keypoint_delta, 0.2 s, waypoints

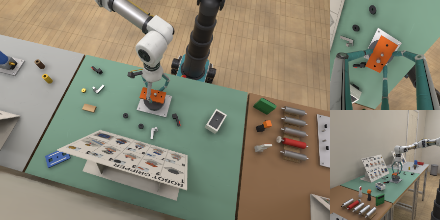R -34 778 418, 0 100 0, 24 0 97, 61, tips 0 -47 199, 26 16 198, -28 17 199. Base. Camera 875, 2 92 39, 100 -2 0

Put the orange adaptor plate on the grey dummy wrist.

R503504500504501515497501485t500516499i499489498m501490498 B500500500
